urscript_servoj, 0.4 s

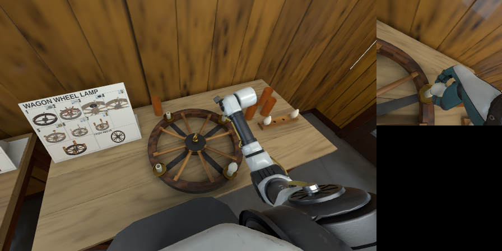R joints 17 25 92 13 -72 20, 530 -409 910, 3 1 -100, 95 -32 3, 27, tips 15 25 124, 24 67 125, 7 66 125, -10 40 64, -22 39 58. Torso joints 407. Base. Camera 67 -31 1503, 58 -21 -78, -34 -94 0
servoj([0.2985, 0.4318, 1.6136, 0.2246, -1.2563, 0.3441])
rq_move(184)
set_thumb([0.015, 0.025, 0.124])
set_index([0.024, 0.067, 0.125])
set_middle([0.007, 0.066, 0.125])
set_ring([-0.010, 0.040, 0.064])
set_little([-0.022, 0.039, 0.058])
set_torso([0.407])
set_base([0.000, 0.000, 0.0000])

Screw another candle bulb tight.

servoj([0.4710, 0.1993, 1.3688, -0.4005, -1.5266, 1.1142])
rq_move(224)
set_thumb([0.016, 0.042, 0.120])
set_index([0.023, 0.059, 0.123])
set_middle([0.006, 0.057, 0.122])
set_ring([-0.010, 0.040, 0.060])
set_little([-0.020, 0.040, 0.055])
